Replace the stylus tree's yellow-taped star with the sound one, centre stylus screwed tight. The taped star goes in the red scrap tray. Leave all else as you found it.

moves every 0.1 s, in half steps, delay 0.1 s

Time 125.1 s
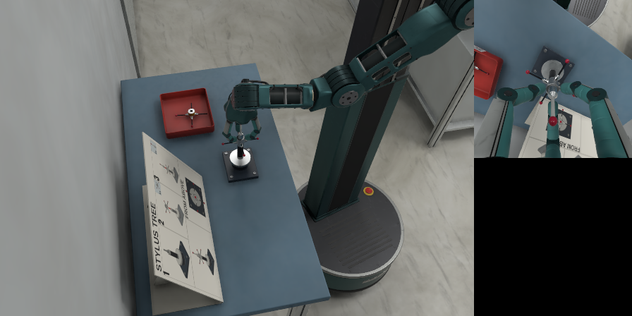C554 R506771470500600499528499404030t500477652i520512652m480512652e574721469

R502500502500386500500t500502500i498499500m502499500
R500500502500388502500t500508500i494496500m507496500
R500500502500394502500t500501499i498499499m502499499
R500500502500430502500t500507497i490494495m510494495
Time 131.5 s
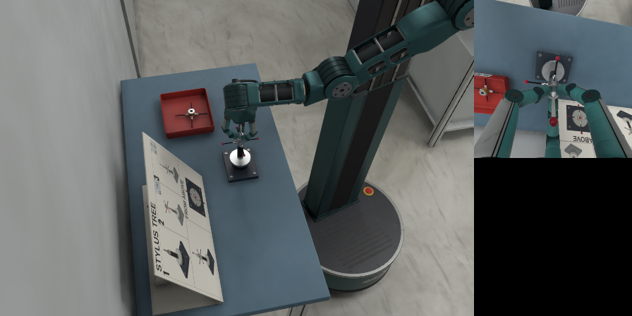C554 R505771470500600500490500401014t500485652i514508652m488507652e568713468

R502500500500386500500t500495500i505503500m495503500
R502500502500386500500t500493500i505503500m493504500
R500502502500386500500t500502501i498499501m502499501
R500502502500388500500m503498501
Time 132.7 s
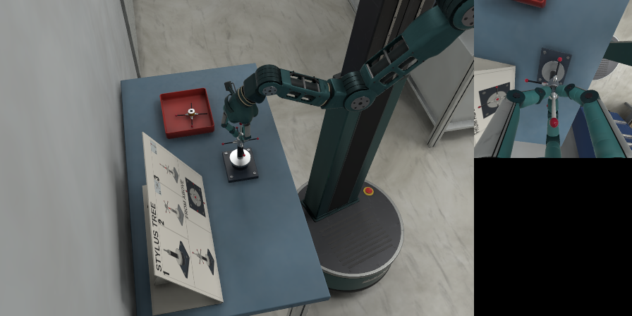C554 R506771470500600500599500489010t500488651i512507652m489507651e586733477

Rm515492491
hold
R502498500
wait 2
R502498500500546500500t500510495i486492492m514492492
R502498500500594498500
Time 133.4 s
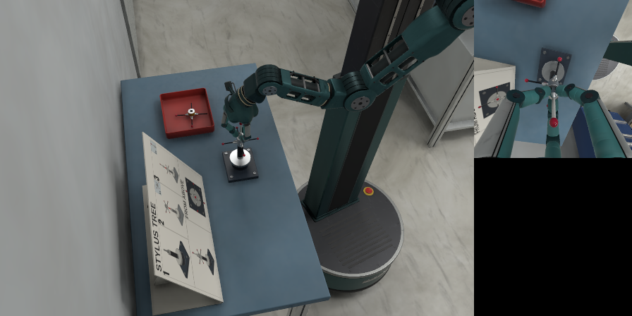C554 R506771470500600500599500486010t500487652i512507652m488507652e585732476

R502498500500614500500t500511494i485492491m515492491
R502498500500616500500t500512494i483491490m517491490
R502498500502616500500t500513492i481490488m518490488
R500498498502616500500t500514492i481489488m519489488
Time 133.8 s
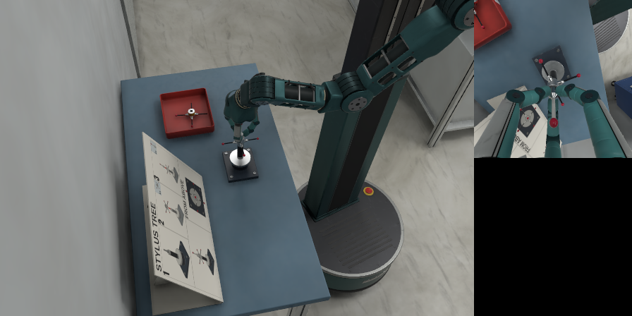C554 R506771471500600499566499425010t500487652i512507652m488507652e581728472

R500498498502616500500
R500498498500608500500t500511494i485491491m515492491
R500496500500570498500t500504498i495497497m505497497
R500496498500522498500t500499500i501500500m499500500
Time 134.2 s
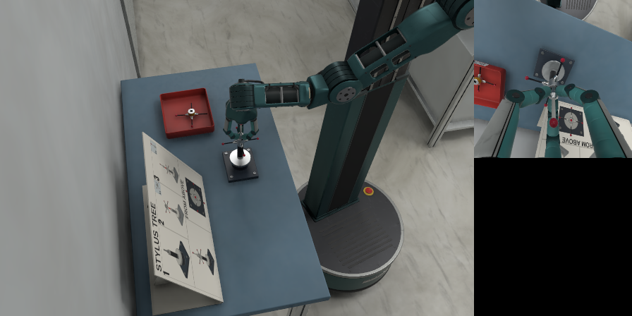C554 R506771471499600499490499400010t500487651i512507652m489507651e569714468

R500498498500462500500t500499500m499501500
R500498498500414500500t500498500i501501500m498501500
R502500500500392500500t500499499i501501499m498501500
R502500502500386500500t500495499i505503499m495503500
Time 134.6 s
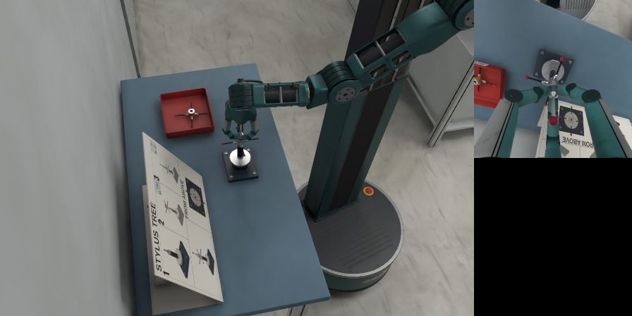C554 R506771470500600499519499402015t500484652i514508652m487508652e574721469

R502502502500386500500t500493500i506503500m494503500
R502500502500386500500t500501501i499499501m501499501
R502500502500388500500t500502501i498499501m502499501
R500500502500394502500t500504501i497498501
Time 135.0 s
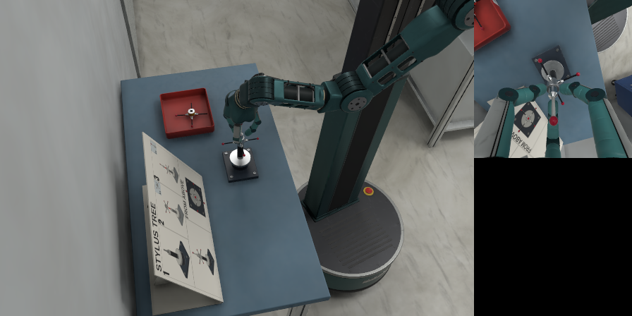C554 R506771470501600499579499439025t500479652i518511652m483510652e582729473

R500500502500430502500t500505500i496497500m504498500
R500500502500470500500t500503499i495497498m505497498
R500500500500492500500t500513493i483490490m517490490
R500502500500504500500t500503499i496498498m504498498
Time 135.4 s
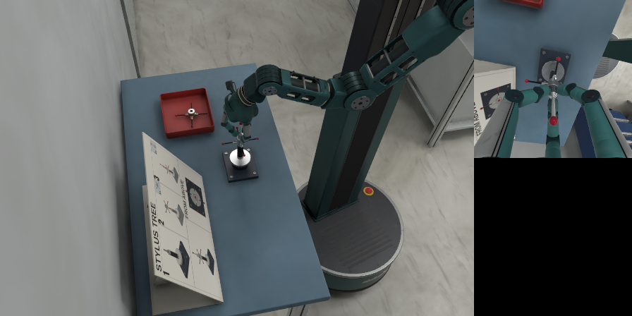C554 R506771470501600500599499487013t500485652i513508652m487507652e586733477

R500500500500544500500t500511496i487492493m514492493
R502500500498588500500t500519489i476486483m525486482
R500500500500610500500t500526483i468482474m532481473
R500500500500614500500t500523486i472484479m529483478
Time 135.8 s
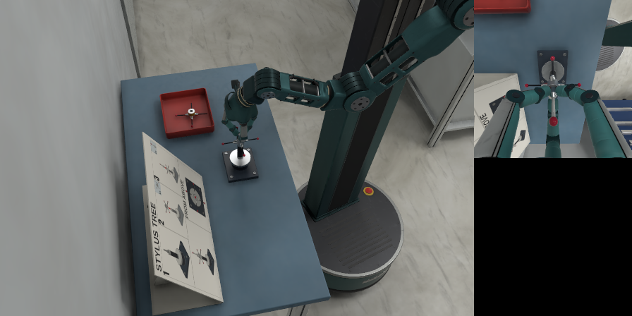C554 R506771470500600499591499458010t500487652i512507651m488507652e584731475

R500500498502616500500t500520488i474485481m526485480
R500500498502616500500t500519489i475486482m525485481
R500500498500616498500i476486483m525486482
R500498498500608498500t500514492i481489488m519489487
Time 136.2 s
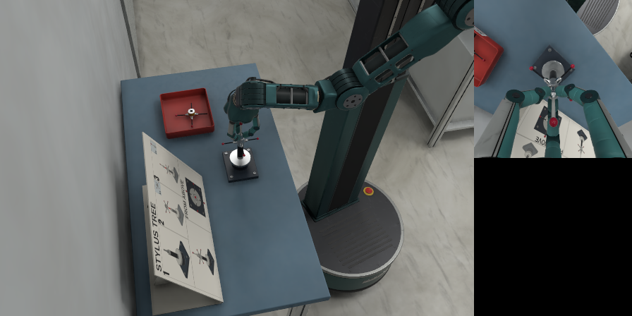C554 R506771471499600499520499402009t500487651i512507651m489507651e572718469

R500498500502570498500t500505498i493496497m507496497
R500498500502522500500t500499500i501500500m499500500
R500500498500462500500t500499500
R500500498498414498500t500498499i501500499m499501499
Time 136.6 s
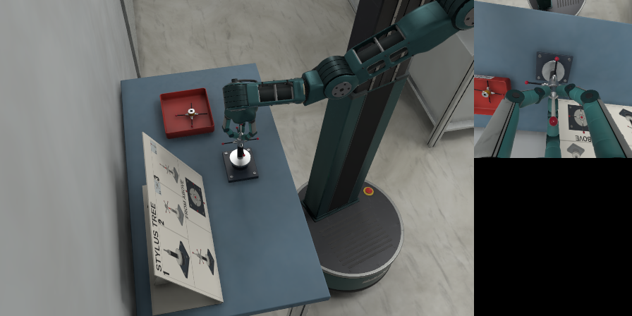C554 R506771471500600500479500402012t500486652i513507652m488507652e567711468

R502500500498390498500t500499499i501501499m498501499
R502500502500386500500t500495500i505503500m494503500
R502502500500386502500t500492501i506504501m494504501
R500502500500386502500t500500501i500500501m501500501
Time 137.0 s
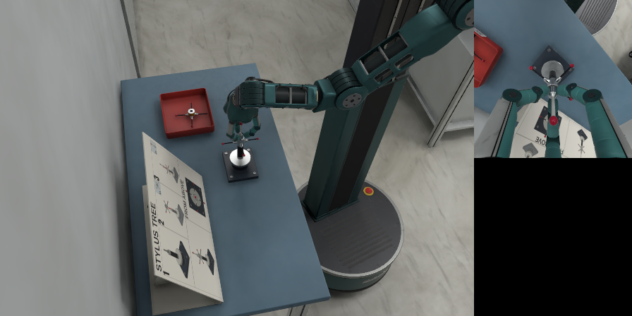C554 R506771470501600499556499417020t500481652i516509651m484509651e580727471

R500500502500386500500m503499501
R500500502500394500500
R500500502500432502500t500505500i496498500m504498500
R500500502498470502500t500501500i499499500m501499500
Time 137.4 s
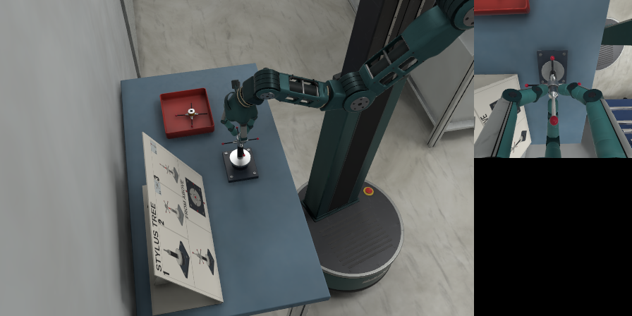C554 R506771470500600500598500480018t500483652i515509652m485508653e586732477

R502500500498490500500t500508496i489494494m511494494
R502500500500504498500t500517491i479488486m522487485
R500500500500546498500t500514493i482490489m519489488
R500500500500588500500t500517491i478487486m523487485
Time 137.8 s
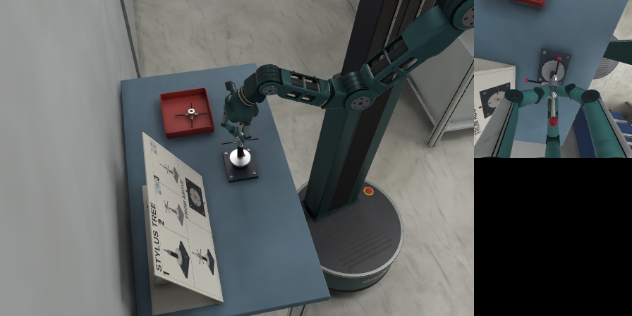C554 R506771470501600500598499483010t500487651i512507651m488507651e585732476

R502498500500610500500t500519489i476486483m525486482
R502498500502614500500t500520488i474485481m527485480
R500500500502616500500t500522486i472484478m529483477
R500498498502616500500t500524484i470483475m531482474
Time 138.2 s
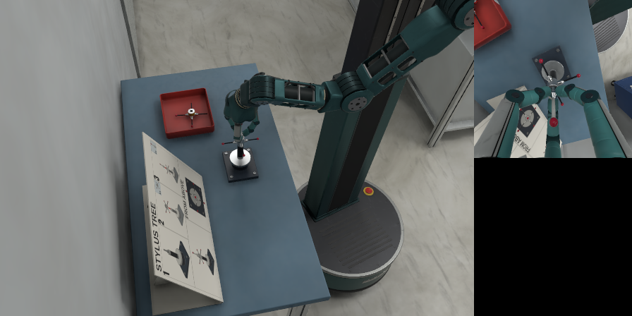C554 R506771471500600499558499418009t500488651i512507651m489506651e578725471

R500498498500616500500i469482475
R500498500500608500500
R502498500500572498500m530483475
R502498500500532498500
